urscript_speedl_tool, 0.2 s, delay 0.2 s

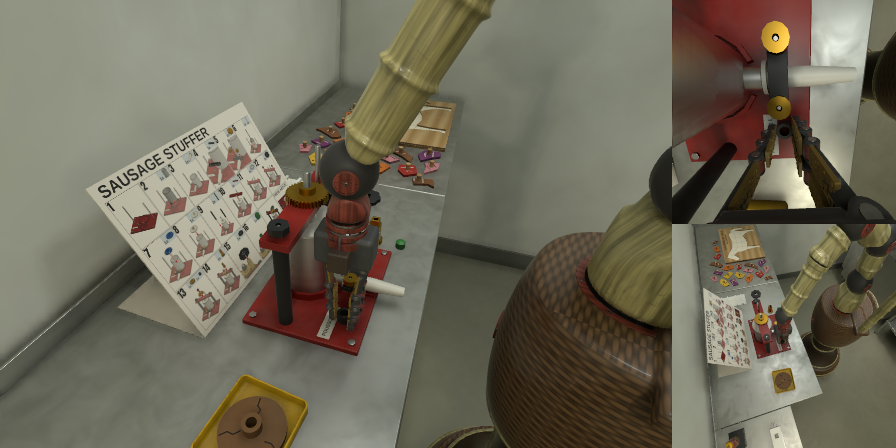R 24 526 476, 1 100 -1, 95 -1 -31, 24. Camera 560, 1 58 81, 100 -2 0

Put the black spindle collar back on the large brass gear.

speedl(in_tool([-0.003, -0.003, -0.091, 0.00, 0.00, 0.00]), a=5)
rq_move(228)
